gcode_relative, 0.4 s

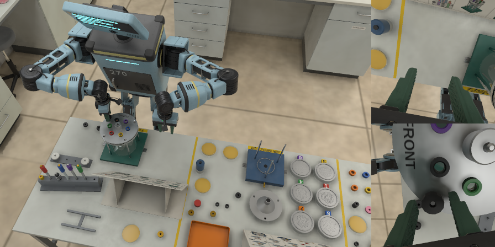R 297 -63 218, 0 0 -100, 96 26 0, 42. L 389 283 314, 1 0 -100, 0 -100 0, 45. Base. Camera 1203 547 1539, -58 -12 -81, -21 98 0

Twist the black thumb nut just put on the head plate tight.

T1 G91 G1 X-0.1 Y0.2 Z-0.4 A-0.3 B-0.4 C47.1 S42.2
